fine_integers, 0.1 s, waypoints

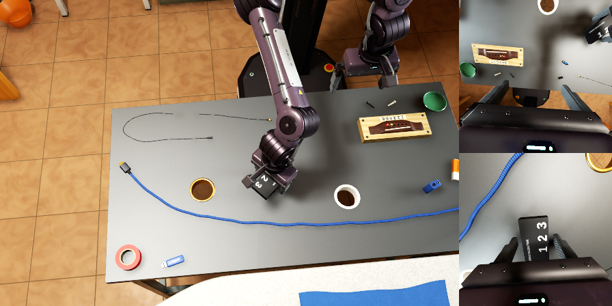R 668 -236 15, 0 0 -100, -74 -67 0, 74. L 508 -15 196, 0 0 -100, 0 -100 0, 110. Camera 1031 -364 1027, -41 2 -91, 9 100 -2
66839,-23612,1508,-28672,12760,-27,7425,50835,-1546,19582,-31398,12,27,11000

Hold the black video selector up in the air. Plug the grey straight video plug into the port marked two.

66855,-23540,1544,-28633,12827,-30,7649,50871,-1521,19621,-31407,9,12,11000
